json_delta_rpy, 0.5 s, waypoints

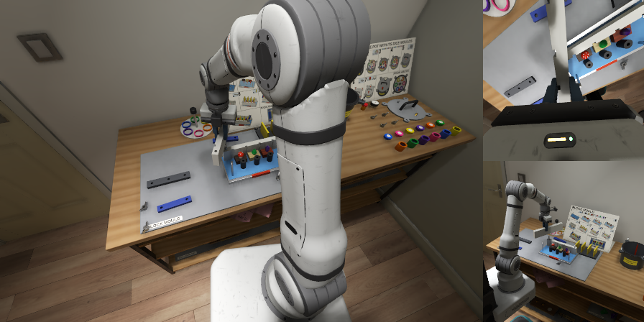R 521 164 190, -1 1 -100, -23 -97 0, 22. Base. Camera 0 142 678, 63 -6 -77, -10 -99 0

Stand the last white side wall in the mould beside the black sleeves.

{"arm": {"position": {"x": -26.0, "y": -62.7, "z": 6.4}, "rotation": {"roll": -0.4, "pitch": 0.1, "yaw": -35.2}, "grip": 0.11}, "base": {"forward": 0.6, "left": 0.0, "turn_left": 0.0}}
